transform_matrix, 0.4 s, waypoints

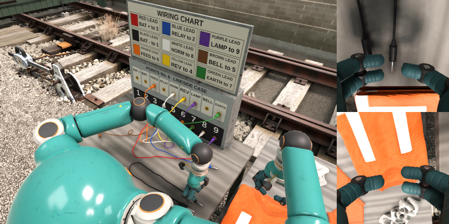R 394 -449 1034, -1 0 -100, 18 98 0, 21, tips 0 -20 129, 12 18 131, -12 19 130. L 329 -216 894, -1 1 -100, 100 -7 -1, 21, tips 0 20 130, 12 -19 131, -12 -19 131. Base. Camera -148 -446 1705, 63 48 -62, 61 -79 1
right matrix: -0.983 0.181 -0.005 0.394 0.181 0.983 -0.002 -0.449 0.005 -0.003 -1.000 1.034; gripper: 0.021; thumb: 0.000 -0.020 0.129; index: 0.012 0.018 0.131; middle: -0.012 0.019 0.130
left matrix: 0.075 0.997 -0.013 0.329 0.997 -0.074 0.010 -0.216 0.009 -0.014 -1.000 0.894; gripper: 0.021; thumb: 0.000 0.020 0.130; index: 0.012 -0.019 0.131; middle: -0.012 -0.019 0.131
base: 0.000 0.000 0.000

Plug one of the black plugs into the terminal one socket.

right matrix: -0.983 0.181 -0.006 0.395 0.181 0.983 -0.002 -0.449 0.005 -0.003 -1.000 1.034; thumb: 0.000 -0.020 0.130; index: 0.012 0.019 0.131; middle: -0.012 0.019 0.131
left matrix: 0.073 0.997 -0.013 0.335 0.997 -0.073 0.009 -0.207 0.008 -0.013 -1.000 0.851; gripper: 0.022; thumb: 0.000 0.019 0.130
